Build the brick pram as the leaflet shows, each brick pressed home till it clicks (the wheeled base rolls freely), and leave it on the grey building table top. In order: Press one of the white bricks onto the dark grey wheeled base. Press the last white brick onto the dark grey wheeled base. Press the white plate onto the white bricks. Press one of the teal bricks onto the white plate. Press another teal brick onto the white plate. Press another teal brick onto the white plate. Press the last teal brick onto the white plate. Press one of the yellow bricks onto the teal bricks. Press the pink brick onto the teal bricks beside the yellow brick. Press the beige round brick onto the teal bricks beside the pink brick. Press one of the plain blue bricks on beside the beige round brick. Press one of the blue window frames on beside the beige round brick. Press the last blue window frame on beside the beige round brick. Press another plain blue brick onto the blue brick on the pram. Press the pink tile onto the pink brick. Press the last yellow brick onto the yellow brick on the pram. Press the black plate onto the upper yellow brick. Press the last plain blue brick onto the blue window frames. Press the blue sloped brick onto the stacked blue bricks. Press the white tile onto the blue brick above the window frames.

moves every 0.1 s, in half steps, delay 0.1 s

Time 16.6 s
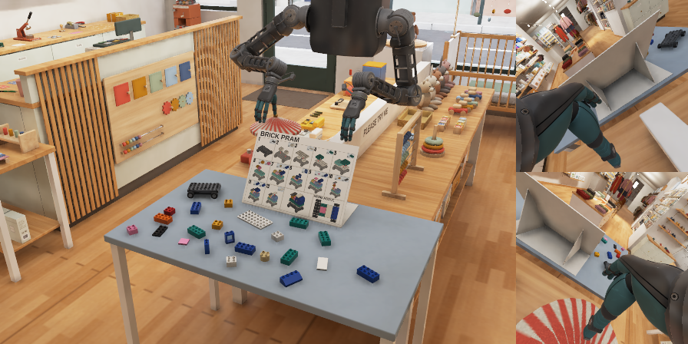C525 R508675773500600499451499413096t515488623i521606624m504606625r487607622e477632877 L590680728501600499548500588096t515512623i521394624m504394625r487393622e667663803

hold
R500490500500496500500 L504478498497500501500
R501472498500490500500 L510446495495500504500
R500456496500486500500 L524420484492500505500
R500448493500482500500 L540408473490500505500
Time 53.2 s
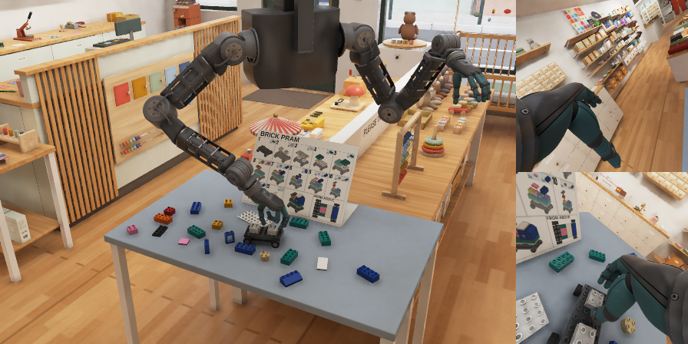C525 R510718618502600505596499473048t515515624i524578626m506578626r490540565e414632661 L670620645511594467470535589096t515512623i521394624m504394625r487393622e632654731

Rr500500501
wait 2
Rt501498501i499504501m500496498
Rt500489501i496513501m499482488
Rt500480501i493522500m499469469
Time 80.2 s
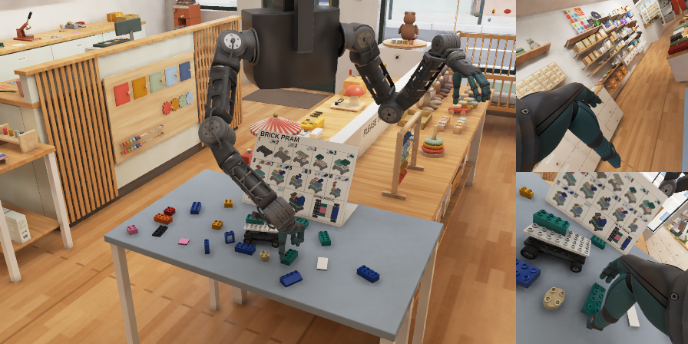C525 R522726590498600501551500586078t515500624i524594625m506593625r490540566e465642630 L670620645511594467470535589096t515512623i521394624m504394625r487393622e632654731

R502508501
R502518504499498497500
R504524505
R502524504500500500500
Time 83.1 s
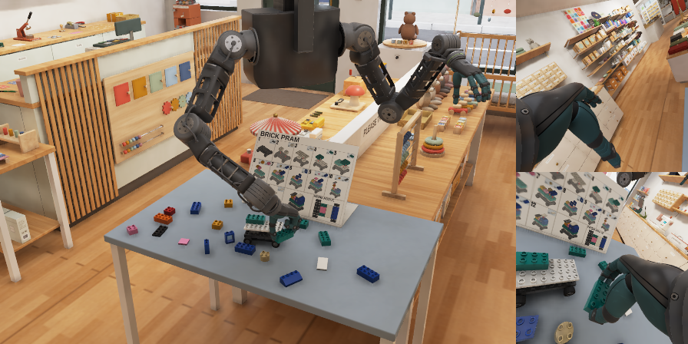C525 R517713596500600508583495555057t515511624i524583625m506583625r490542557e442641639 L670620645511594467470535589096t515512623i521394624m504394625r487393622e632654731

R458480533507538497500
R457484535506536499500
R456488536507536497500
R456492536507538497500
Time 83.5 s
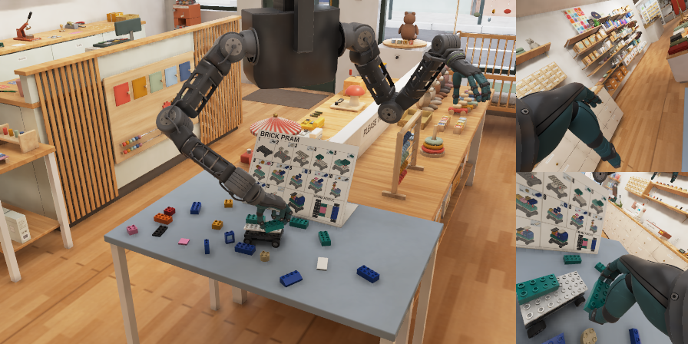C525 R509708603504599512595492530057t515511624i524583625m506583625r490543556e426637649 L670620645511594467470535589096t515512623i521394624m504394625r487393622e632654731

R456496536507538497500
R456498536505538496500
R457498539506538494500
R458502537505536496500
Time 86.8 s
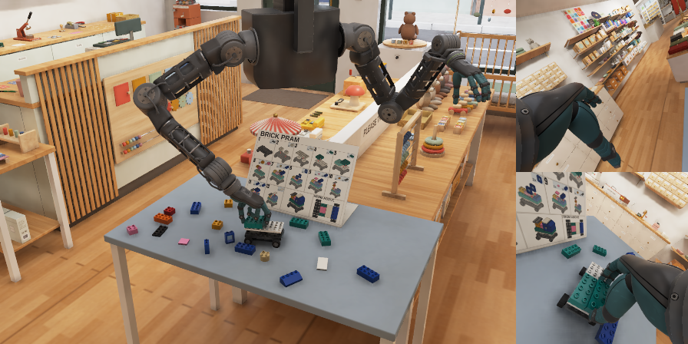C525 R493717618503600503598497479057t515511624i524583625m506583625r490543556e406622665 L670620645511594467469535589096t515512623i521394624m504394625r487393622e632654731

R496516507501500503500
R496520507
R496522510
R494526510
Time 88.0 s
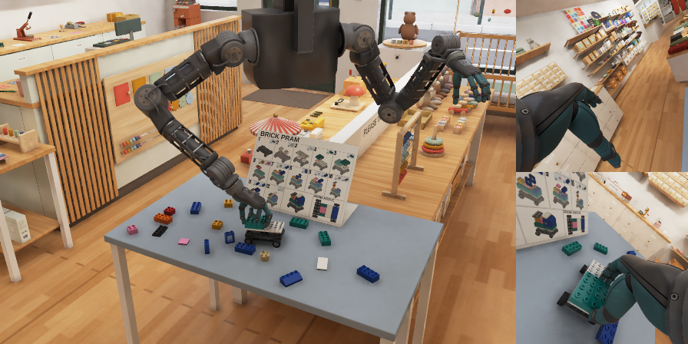C525 R494718618501600501598499479057t515510624i524582625m506582625r490543556e406624665 L670620645511594467469535589096t515512623i521394624m504394625r487393622e632654731

hold
hold
R497504501t501526496i499487499m500487498
Rt500508500i500496500m500496500
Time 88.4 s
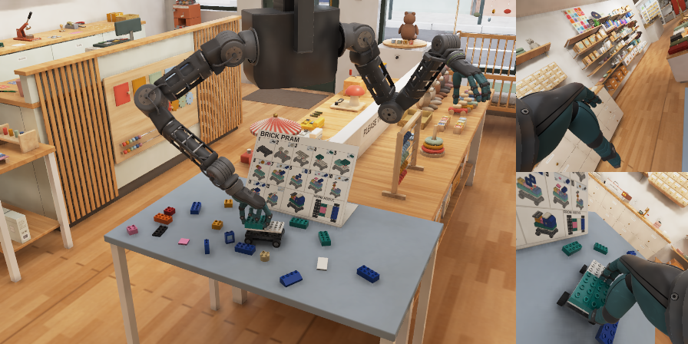C525 R494718618501600501598499479057t515510624i524582625m506582625r490543556e406624665 L670620645511594467470535589096t515512623i521394624m504394625r487393622e632654731

Rt500499500i500501500m500501500
R498502499t500497500i500503500m500503500
R498498499t500495500i500506500m500506500
R500490500t500488500i500513500m500514500r500498504
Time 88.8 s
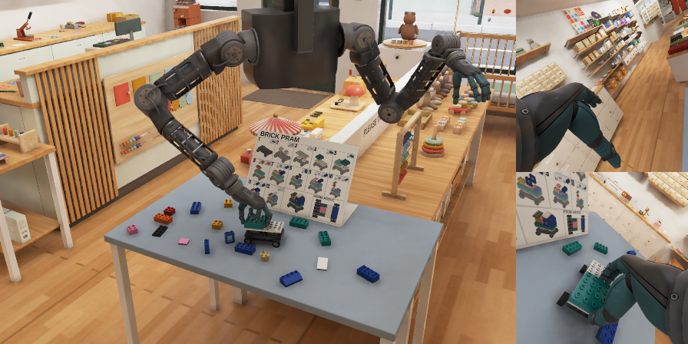C525 R494718618501600501598499479062t515507624i524584625m506584625r490543556e406623665 L670620645511594467470535589096t515512623i521394624m504394625r487393622e632654731

R502472501t500491500i499509500m500511500r500497506
R510456499500498500500t500496500i499504500m500504500r500497507
R542456498502492501500t500501500r500499505
R578468496502488501500t500502500r500500504
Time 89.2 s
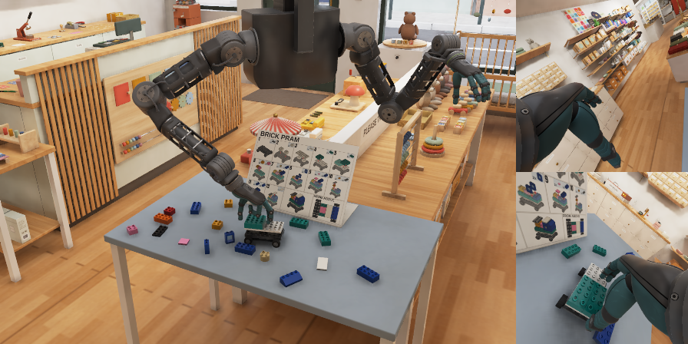C525 R494713618501600501598499480083t515497624i524595626m507596625r490540562e405620664 L670620645511594467470535589096t515512623i521394624m504394625r487393622e632654731

R604486499500488500500
R612496499500488500500
R614504498500486500500
R615506496500486500500
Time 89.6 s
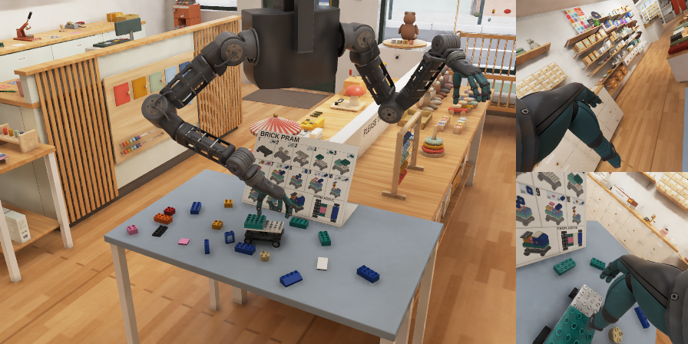C525 R513709618500600502599500488080t515499624i524594626m506594625r490540566e415634662 L670620645511594467469534589096t515512623i521394624m504394625r487393622e632654731

R614514498502486501500
R610520497502486501500
R603530498500486500500
R594538497500488500500
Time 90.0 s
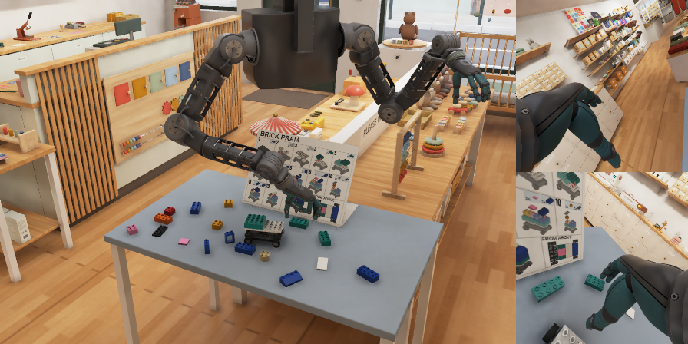C525 R537712617499600503600501498080t515499624i524594626m506594625r490540566e435648656 L670620645511594467469535589096t515512623i521394624m504394625r487393622e632654731

R573548500500490500500
R552550499500490500500
R526548500
R513538498498496499500
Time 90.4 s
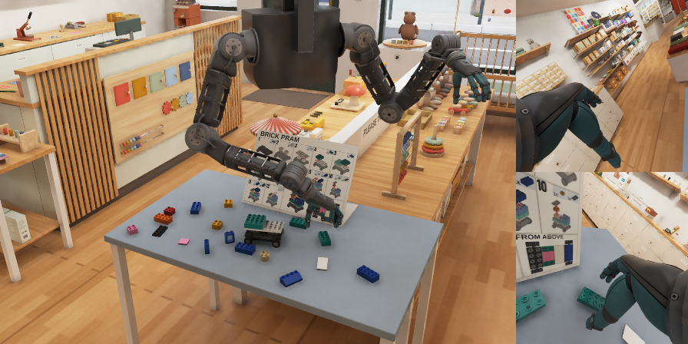C525 R553721617499600503600501507080t515499624i524594626m506594625r490540566e451654652 L670620645511594467469535589096t515512623i521394624m504394625r487393622e632654731

R504524500
R500510500500498500500
hold
hold
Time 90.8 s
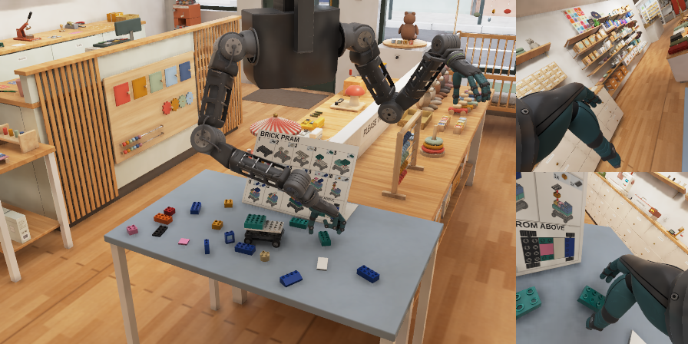C525 R554726617499600503600501509080t515499624i524594626m506594625r490540566e455655652 L670620645511594467470535589096t515512623i521394624m504394625r487393622e632654731

R500512500t500506500i500495500m500494500
R500524500499500497500t500512500i500489500m500488500
R502528501t500512500i500490500m500488500
R502522501t500511500i500490500m500489500
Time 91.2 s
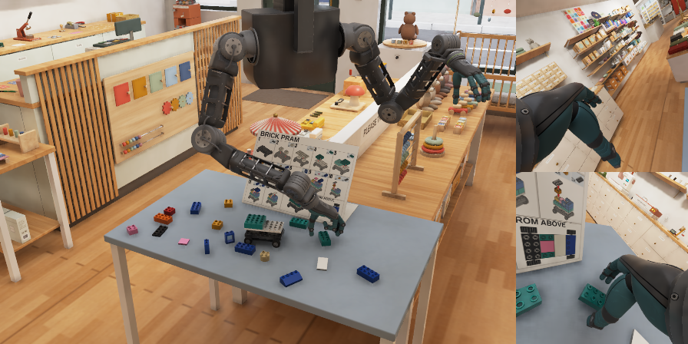C525 R554728617499600503600500509069t515505624i524589626m506588625r490540566e455655652 L670620645511594467470535589096t515512623i521394624m504394625r487393622e632654731

R502512501t500504500i500496500m500495500
Rt500503500i500496500m500496500
R498502499t500499500i500499500m500499500
Rt500506499i500496499m500496499r500500499
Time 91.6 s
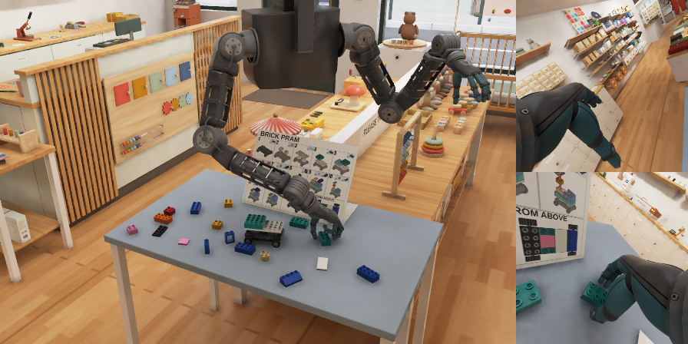C525 R555731617500600503600500509050t515514624i523580626m506578625r490540566e456656653 L670620645511594467470535589096t515512623i521394624m504394625r487393622e632654731

Rt500504500i500495500m500495500r500500501
Rt500504500i500495500
Rt500503500i500495500m500496500r500500501
Rt499504500i500495500m500495500
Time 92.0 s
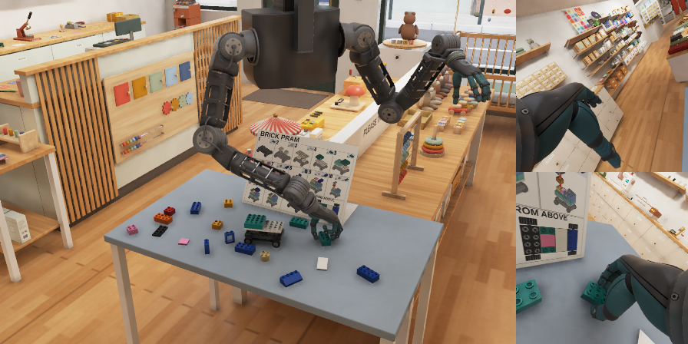C525 R554732617500600502600500509041t516518624i523575626m506573625r490540566e456656653 L670620645511594467470535589096t515512623i521394624m504394625r487393622e632654731

Ri500495500m500495500
Rt500504500i500495500m500496500
Rt500504500i500495500m500495500
Rt500504500i500495500m500495500
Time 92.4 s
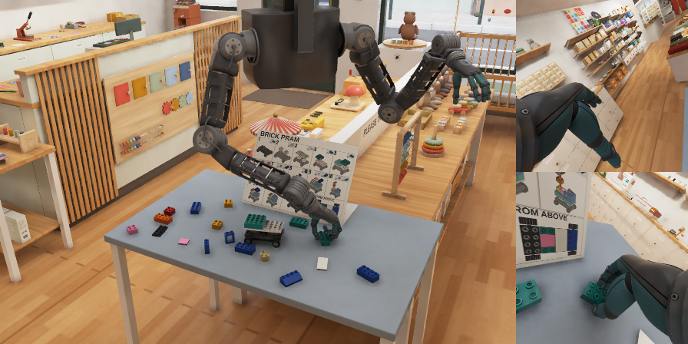C525 R555732617500600502600500509031t515522624i523569625m506568625r490540567e456656653 L670620645511594467470535589096t515512623i521394624m504394625r487393622e632654731

Rt500501500i500499500m500499500
Rt501513497i499494498m500495498r500500498
Rt502526492i499489496m499490495r500500497
Rt504534487i498484494m499485493r500500497
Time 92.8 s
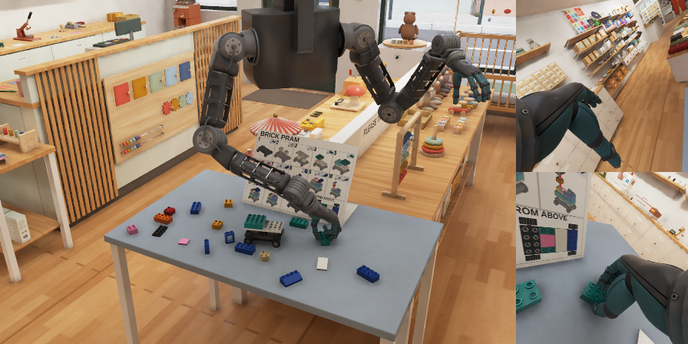C525 R554732617500600502600500509027t515524624i523566625m507566625r490540565e456656653 L670620645511594467470535589096t515512623i521394624m504394625r487393622e632654731

R500496500t504532488r500500497
R500480500502492501500t504533488i498483495m499484493r500500497
R498462499503484499500t503532488r500500497
R490448496504474498500r500500497
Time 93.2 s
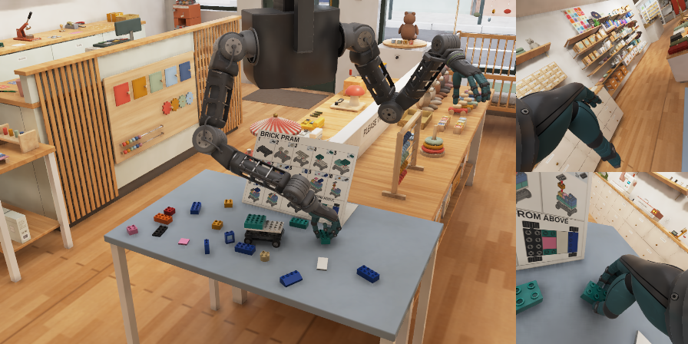C525 R554729617500600503599500513025t515525624i524566625m506566625r490540562e456655652 L670620645511594467470534589096t515512623i521394624m504394625r487393622e632654731

R483444497505466496500
R473448498507462497500r500501497
R467452496507460497500
R457460494507460497500
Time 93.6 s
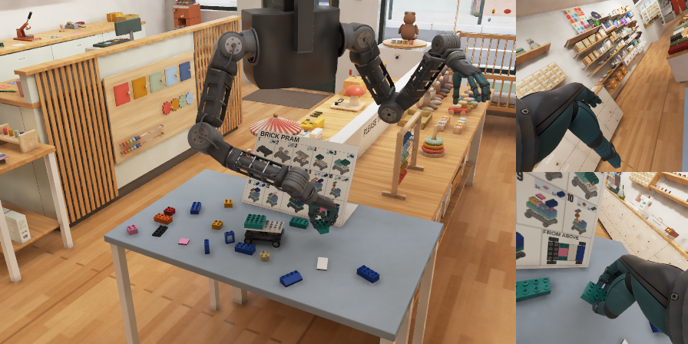C525 R551719617501600506595497533025t515525624i524566625m505566625r490541559e453652646 L670620645511594467470535589096t515512623i521394624m504394625r487393622e632654731

R452464494508462498500r500501499
R448472493508462498500
R445478494508462498500
R443484493507462500500r500501499
